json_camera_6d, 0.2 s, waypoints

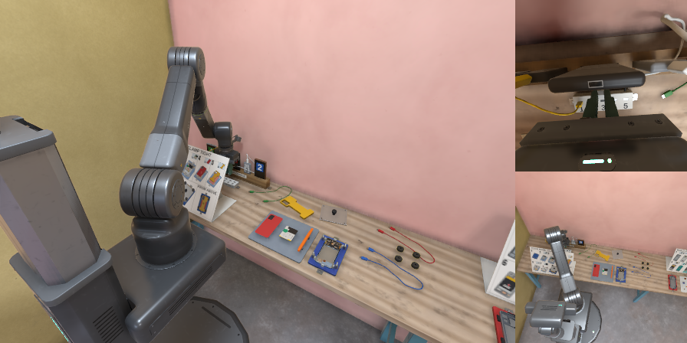R -143 -1 1260, 3 81 58, 85 29 -45, 11. Base. Camera 711, 2 -85 -52
{"arm": {"position": [-0.143, -0.001, 1.260], "rotation": [0.533, -0.506, 0.678, 0.846, 0.292, -0.447], "gripper": 0.011}, "base": [0.000, 0.000, 0.000]}

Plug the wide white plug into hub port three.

{"arm": {"position": [-0.143, 0.005, 1.263], "rotation": [0.532, -0.506, 0.679, 0.847, 0.291, -0.446], "gripper": 0.010}, "base": [0.001, 0.000, 0.001]}
